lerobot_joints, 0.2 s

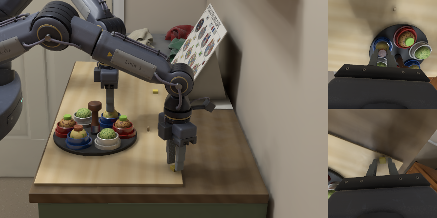R joints 11 61 -4 47 -18 68 -33, 641 -343 32, -1 0 -100, 45 -89 0, 30. L joints -35 57 1 79 -20 58 49, 467 -91 80, 0 0 -100, -1 -100 0, 23. Torso joints 528. Base. Camera 532 -1518 682, 6 92 -39, 100 -5 3
{"right_j1.pos": 10.8, "right_j2.pos": 61.3, "right_j3.pos": -3.7, "right_j4.pos": 47.0, "right_j5.pos": -17.6, "right_j6.pos": 68.4, "right_j7.pos": -33.3, "right_grip.pos": 28, "left_j1.pos": -35.4, "left_j2.pos": 56.8, "left_j3.pos": 1.4, "left_j4.pos": 78.9, "left_j5.pos": -20.4, "left_j6.pos": 58.2, "left_j7.pos": 48.8, "left_grip.pos": 21, "t1.pos": 528.4, "forward.pos": 0.0, "left.pos": 0.0, "turn_left.pos": 0.0}

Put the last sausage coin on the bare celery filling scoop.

{"right_j1.pos": 11.0, "right_j2.pos": 61.8, "right_j3.pos": -3.7, "right_j4.pos": 46.9, "right_j5.pos": -17.6, "right_j6.pos": 67.9, "right_j7.pos": -33.3, "right_grip.pos": 28, "left_j1.pos": -35.3, "left_j2.pos": 56.7, "left_j3.pos": 1.4, "left_j4.pos": 79.1, "left_j5.pos": -20.5, "left_j6.pos": 58.0, "left_j7.pos": 48.8, "left_grip.pos": 19, "t1.pos": 528.4, "forward.pos": 0.0, "left.pos": 0.0, "turn_left.pos": 0.0}
